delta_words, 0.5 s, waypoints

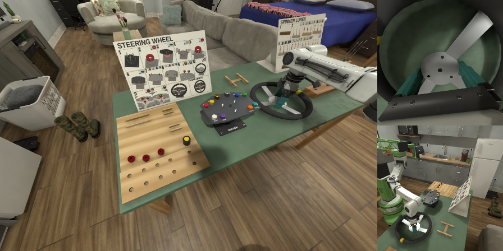R 479 440 526, 0 100 0, -42 0 -91, 89. Base. Camera 446, 0 78 63, 100 0 0

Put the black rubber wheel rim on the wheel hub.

R left 18 up 85 near 8 ccw 16 close 11 B500500500
